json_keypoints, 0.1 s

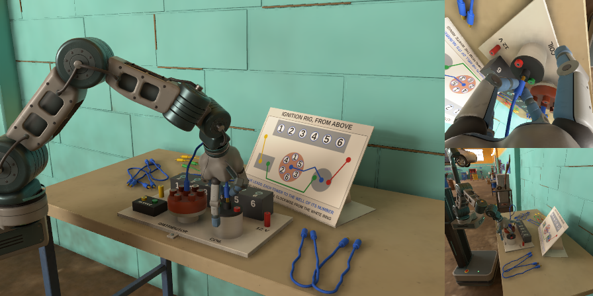R 548 -310 121, 43 31 -85, -51 86 5, 9, tips 0 -13 156, 98 0 156, 0 15 157, -98 0 156. Base. Camera -136 -1112 529, 62 74 -27, 76 -65 -2
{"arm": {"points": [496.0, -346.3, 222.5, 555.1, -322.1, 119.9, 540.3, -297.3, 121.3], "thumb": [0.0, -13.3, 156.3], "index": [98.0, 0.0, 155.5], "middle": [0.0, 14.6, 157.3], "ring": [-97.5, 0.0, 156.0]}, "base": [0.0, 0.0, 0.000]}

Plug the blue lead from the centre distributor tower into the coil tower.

{"arm": {"points": [496.6, -346.4, 218.7, 552.7, -318.3, 115.9, 542.5, -301.2, 117.0], "thumb": [0.0, 3.9, 146.6], "index": [98.5, 0.0, 155.3], "middle": [0.0, -14.0, 138.8], "ring": [-98.2, 0.0, 155.2]}}
